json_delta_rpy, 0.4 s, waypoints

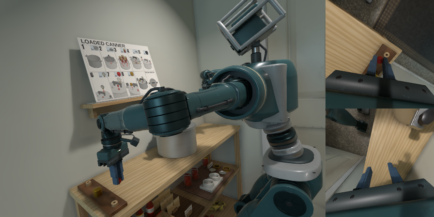R 397 -270 234, -1 0 -100, 87 50 -1, 46. L 366 508 94, -1 0 -100, -33 94 1, 16. Base. Camera -151 789 397, 68 -73 -13, -74 -67 -12

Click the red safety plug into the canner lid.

{"right": {"position": {"x": 0.2, "y": -0.1, "z": 0.1}}, "left": {"position": {"x": 13.0, "y": -133.3, "z": 89.8}, "rotation": {"roll": -0.1, "pitch": 0.2, "yaw": 0.0}, "grip": 0.00}, "base": {"forward": -0.1, "left": 0.0, "turn_left": 0.0}}
